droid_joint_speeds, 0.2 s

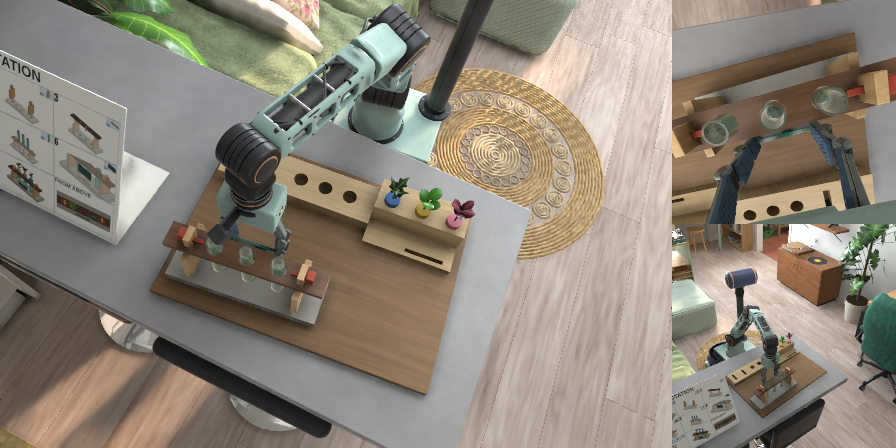R joints -10 27 -34 67 15 90 -23, 550 -106 105, 1 0 -100, 3 -100 0, 79. Torso joints 177. Base. Camera 893 77 974, -45 -6 -89, -34 94 10

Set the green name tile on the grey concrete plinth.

[-0.04, -0.02, 0.02, 0.27, -0.02, -0.25, -0.01, 0.49, 0.000, 0.000, 0.000, 0.00]
